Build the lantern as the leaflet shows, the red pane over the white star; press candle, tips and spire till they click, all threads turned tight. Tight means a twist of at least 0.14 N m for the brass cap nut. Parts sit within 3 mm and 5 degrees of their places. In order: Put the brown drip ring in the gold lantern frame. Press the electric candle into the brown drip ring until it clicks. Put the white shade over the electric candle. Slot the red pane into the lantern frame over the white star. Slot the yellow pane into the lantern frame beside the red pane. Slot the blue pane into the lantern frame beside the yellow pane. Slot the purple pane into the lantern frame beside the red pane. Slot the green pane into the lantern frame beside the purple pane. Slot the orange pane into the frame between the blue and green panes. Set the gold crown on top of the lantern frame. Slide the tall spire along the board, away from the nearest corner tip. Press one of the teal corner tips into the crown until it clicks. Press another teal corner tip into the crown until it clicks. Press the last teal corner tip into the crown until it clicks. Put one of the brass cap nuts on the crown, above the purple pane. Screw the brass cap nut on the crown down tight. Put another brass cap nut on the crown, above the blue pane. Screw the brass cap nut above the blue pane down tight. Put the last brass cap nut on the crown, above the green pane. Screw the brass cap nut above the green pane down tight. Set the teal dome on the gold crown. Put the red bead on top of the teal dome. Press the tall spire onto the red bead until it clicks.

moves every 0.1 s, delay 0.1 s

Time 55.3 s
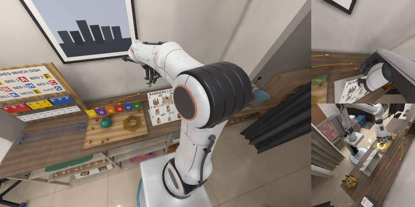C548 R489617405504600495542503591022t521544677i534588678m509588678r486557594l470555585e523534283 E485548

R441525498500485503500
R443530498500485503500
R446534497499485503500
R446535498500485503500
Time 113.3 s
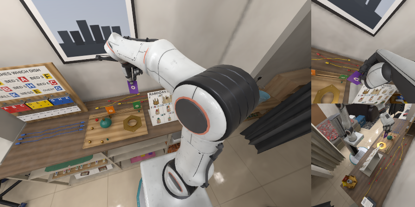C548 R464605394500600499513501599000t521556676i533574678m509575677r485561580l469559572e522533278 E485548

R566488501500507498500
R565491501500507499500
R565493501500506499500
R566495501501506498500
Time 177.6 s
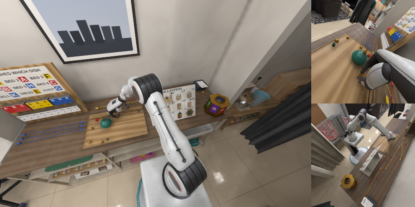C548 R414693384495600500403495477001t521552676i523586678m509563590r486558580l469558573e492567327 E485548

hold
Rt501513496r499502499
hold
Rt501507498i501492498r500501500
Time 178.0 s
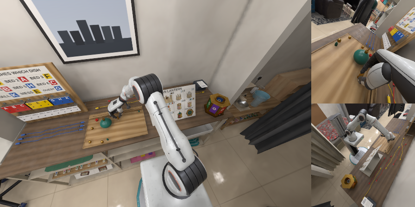C548 R415694383496600499403496476001t521552676i523586678m509564589r486560580l469559572e492567328 E485548

R501500500t501501500i500499500r501499500
Rt501499500i500501500
Rt501499500i500501500r500499500
Rt500498500i500502500
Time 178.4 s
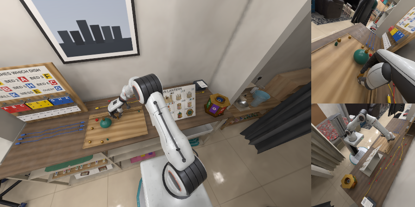C548 R415694384496600499403496476004t521551677i523587678m509564589r486560580l469559572e492568328 E485548

Rt500498500i500502500
R501493499t500489500i499508500m500500503r500499502l500499502
R501482499m500498509r500498509l501497508
R497472499t501492500i499504500m500499506l501498505
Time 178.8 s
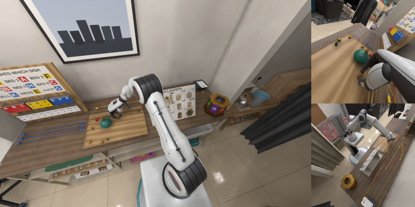C548 R415693383496600499403496476010t521546677i523591678m509564590r486559580l469559573e492567328 E485548

R487466500m499499509r500499505l502497505
R475469501m499499508r500500503l501498504
R463479500r500500503
R458496500m500500503r499500503l500500503
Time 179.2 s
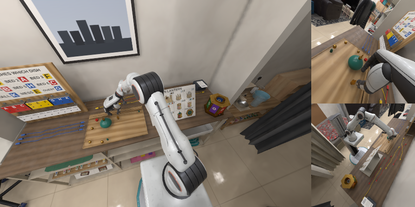C548 R409680384496600499403496476019t521538676i522596678m509562601r486557589l470555581e492564324 E485548

R459511500m500501502r499500503
R465520501l500501502
R476520500
R486514500r500500501
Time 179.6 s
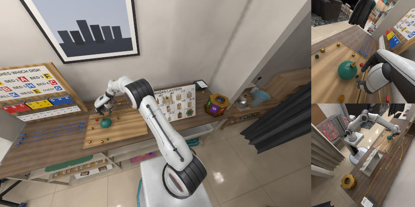C548 R392683384498600498403497476019t522538677i522596678m509562605r486557593l470555584e483574326 E485548

R495506500
hold
hold
hold
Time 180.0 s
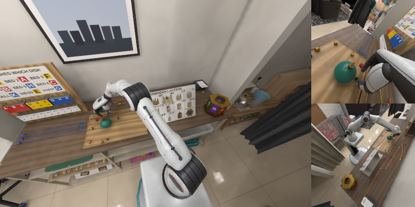C548 R388687384497600499403496476019t522538677i522596678m509562605r486557594l469556585e480578327 E485548

R501509500
R500519500500499500500t500502500i500497500
R501524499t500505500i500495500
R501519499i500495500
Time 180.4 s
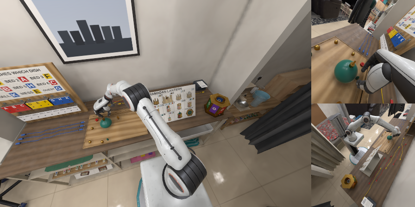C548 R388693385497600499403496476017t522539677i522594678m509562605r486557594l469556585e479582329 E485548

R501510499t500504500i500495500
R501503500t500504500i500494500
Ri500494500
Rt499504500i500494500
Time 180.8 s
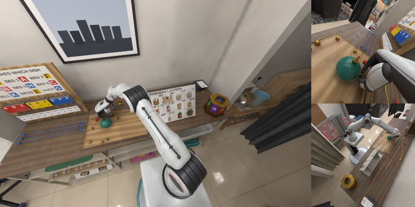C548 R388697385496600499403496475009t522544677i522588678m509562605r486557594l469556585e478583329 E485548

Rt499504500i500494500
Rt500504500i501494500
Rt500504500i501494500
Ri501496498
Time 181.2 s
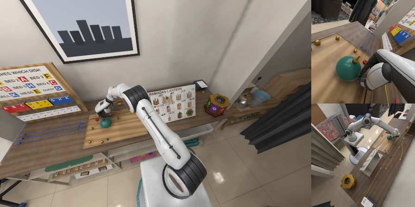C548 R388697385496600499403496476002t521548677i522581679m509562605r486557594l469556585e478583329 E485548

Rt501508497i501491496m500500497r500500497l501500498
Rt502514495i502486495m500500495r500500496l501501496
Rt502515495i502486495r500500496
Ri503485495m500500495r500500496l501501496
